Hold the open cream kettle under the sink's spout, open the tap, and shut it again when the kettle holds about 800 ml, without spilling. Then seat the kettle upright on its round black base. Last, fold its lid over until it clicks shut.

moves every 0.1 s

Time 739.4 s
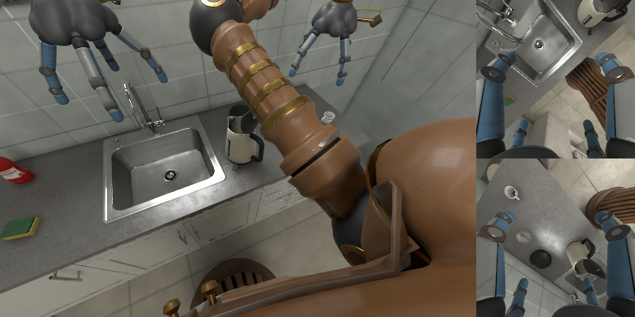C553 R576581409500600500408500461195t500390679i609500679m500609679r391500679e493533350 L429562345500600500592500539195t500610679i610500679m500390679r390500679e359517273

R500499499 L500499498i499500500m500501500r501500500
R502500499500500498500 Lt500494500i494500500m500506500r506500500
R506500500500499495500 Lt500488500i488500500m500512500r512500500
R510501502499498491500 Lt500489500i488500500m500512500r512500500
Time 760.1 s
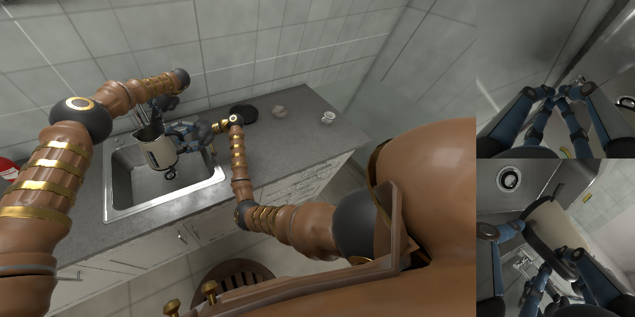C554 R432662393405526486474404496145t500410677i507499677m500574678r493499677e513663300 L399650438434571527575558532013t500522679i515500680m500489680r484500680e416570322

Lt500493497i487500494m500509493r514500494
Lt500490495i483500491m500513490r518500491
Lr517501491
hold
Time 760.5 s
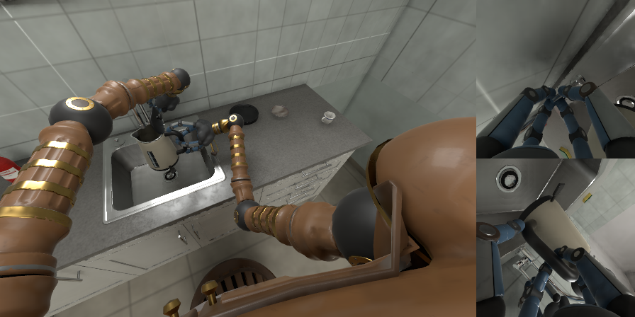C554 R432662393405526486474404496145t500410677i507499677m500574678r493499677e513663300 L399650438435571527575558532011t500520678i512500679m500490679r487499680e416571322

L502497496499500500500t500492496m499513492r515502491
L504497492496500498500
L506498486493500497500
Ri468500475r532500475 L509500480489500495500
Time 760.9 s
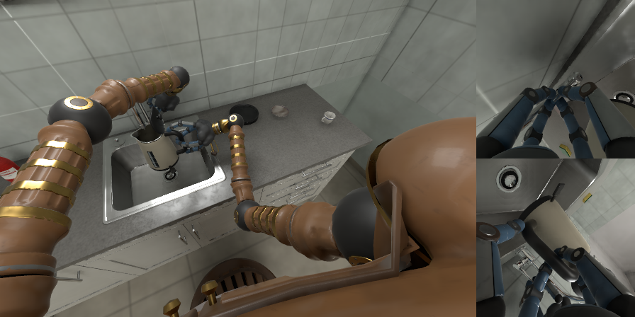C554 R432662392405526486474404496145t500410677i507499677m500574678r493499677e513663300 L400650436436574523577557529010t500520678i511499679m500490678r487499680e416570322

L510503477487500494500i487501493
L509506478486500494500
L509508481487500495500
L507508484489500496500
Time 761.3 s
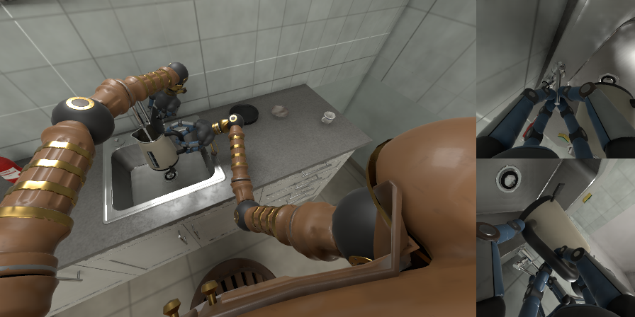C554 R432662392405526486474404496145t500410677i507499677m500574678r493499677e513663300 L403653428443582508581555517009t500519678i511498679m498491678r487500679e417571323

L506506487492500497500i487504493m503512493
Rt500543497i469500476r531501476 L504503492495499498500
hold
Li487506493m502512493r516499491
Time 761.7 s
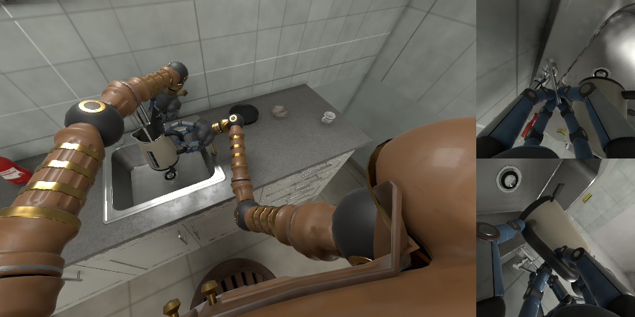C554 R432662393405527486474404496145t500410677i507499677m500574678r493499677e513663300 L404655425445584502583554514008t500519678i511497679m498491678r487500680e421573323

L502500495
hold
Lt500494497i487507493r516498491
hold
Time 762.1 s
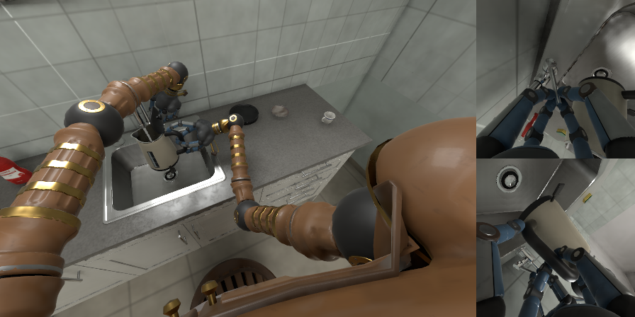C554 R432662393405527486474404496145t500410677i507499677m500574678r493499677e513663300 L404655425445584502583554514008t500519678i512497679m498491678r487500680e421573323

Li487508493
hold
hold
Li486509493r516497491
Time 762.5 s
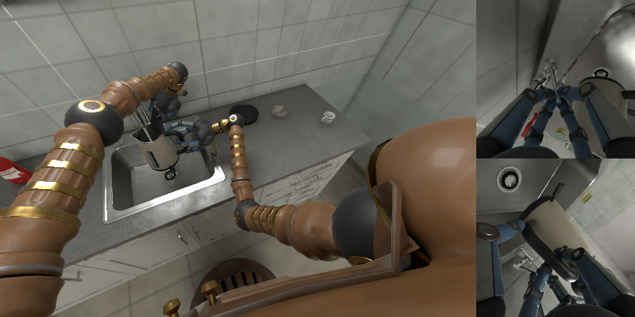C554 R432662393405527486474404496145t500410677i507499677m500574678r493499677e513663300 L404655425445584502583554514008t500519678i512497679m498491678r487500680e421573323

Ri470500477m500454488r530500477
hold
hold
hold
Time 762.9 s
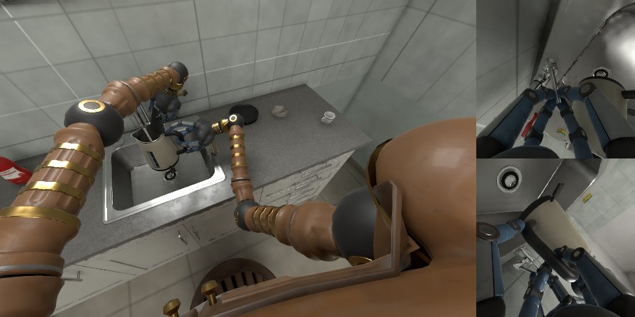C554 R432662393405527486474404496145t500409677i507499677m500574678r493499677e513663300 L404654425445584502583554514008t500519678i512497680m498491678r487499680e421573323

Li486510492r517497490
hold
hold
hold
